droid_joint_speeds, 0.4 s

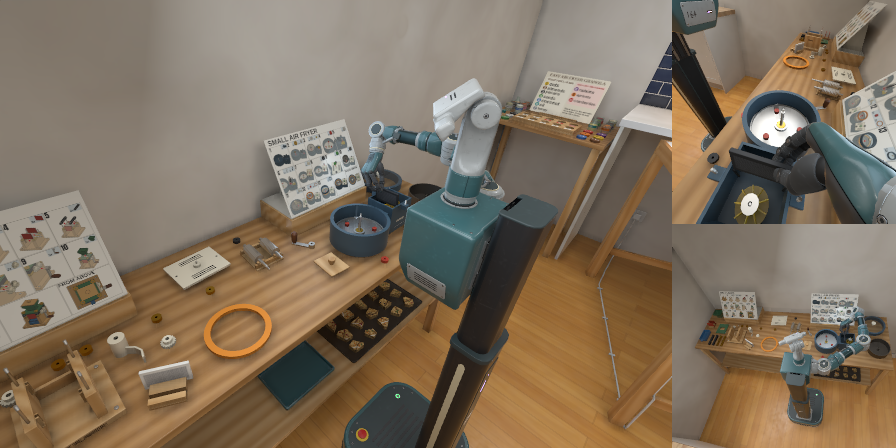R joints 94 53 -99 60 129 -102 -68, 504 -324 166, -45 -10 -88, 3 99 -13, 2, tips 15 38 124, 26 55 126, 5 56 125, -10 43 56, -22 42 51. Torso joints 680. Base. Camera -231 698 815, 57 -61 -55, -70 -71 5

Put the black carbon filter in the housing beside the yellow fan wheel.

[-0.10, 0.01, 0.07, -0.15, 0.13, -0.05, -0.17, 1.00, 0.000, 0.000, 0.000, 0.000, 0.000, 0.000, 0.000, 0.000, 0.000, 0.000, 0.000, 0.000, 0.000, 0.000, 0.000, 0.000, 0.000, 0.000, 0.000]
